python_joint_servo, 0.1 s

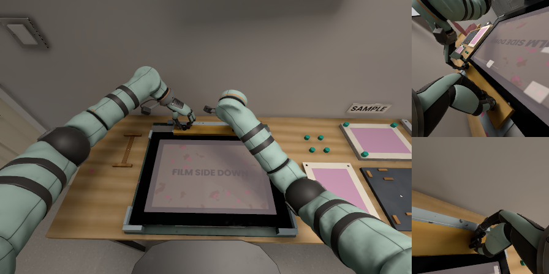R joints 43 7 -26 85 34 -125 110, 558 -110 169, 1 1 -100, 81 -58 0, 17, tips 3 27 103, 17 49 104, 8 63 107. L joints 64 27 -45 54 118 -90 -44, 565 84 169, 1 0 -100, 10 99 0, 16, tips 26 -27 103, 13 -58 106, 3 -52 105. Torso joints 305. Base. Head 0 48. Camera 111 3 677, 61 0 -79, 0 -100 0
right.servo_j([0.754, 0.130, -0.448, 1.486, 0.600, -2.186, 1.916])
right.gripper.move(0.017)
right.move_thumb(0.003, 0.027, 0.103)
right.move_index(0.017, 0.049, 0.104)
right.move_middle(0.008, 0.063, 0.107)
left.servo_j([1.111, 0.471, -0.788, 0.940, 2.068, -1.563, -0.770])
left.gripper.move(0.016)
left.move_thumb(0.026, -0.027, 0.103)
left.move_index(0.013, -0.058, 0.106)
left.move_middle(0.003, -0.052, 0.105)
torso.move(0.305)
base.move(0.000, 0.000, 0.000)
head.move(0.001, 0.839)

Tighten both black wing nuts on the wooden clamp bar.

right.servo_j([0.806, -0.032, -0.311, 1.318, 0.514, -2.428, 2.280])
right.gripper.move(0.002)
right.move_thumb(0.013, 0.031, 0.103)
right.move_index(0.017, 0.051, 0.105)
right.move_middle(0.004, 0.053, 0.105)
left.servo_j([1.109, 0.473, -0.793, 0.951, 2.082, -1.588, -0.771])
left.gripper.move(0.002)
left.move_thumb(0.013, -0.029, 0.103)
left.move_index(0.018, -0.051, 0.105)
head.move(0.000, 0.839)
